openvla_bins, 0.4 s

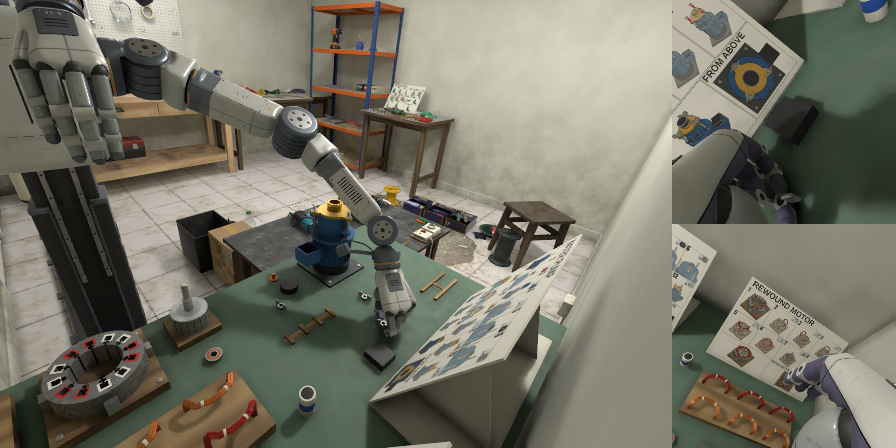R -288 -107 384, -6 88 48, 59 42 -69, 96, tips 15 -12 123, 21 106 124, 4 106 125, -13 107 122, -28 104 102. L 109 238 710, -7 87 48, -28 -48 83, 3, tips 18 -33 106, 19 -59 108, 7 -44 67, -10 -40 59, -21 -40 54. Base. Camera 537, 6 -88 -48

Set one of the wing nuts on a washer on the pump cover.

128 128 128 128 128 128 255 128 128 128 128 128 128 128 128 128 128 128 128 128 128 128 124 80 111 128 134 131 0 128 128 128 128 128 128 128 128 126 128 127 126 128 127 126 128 128 128
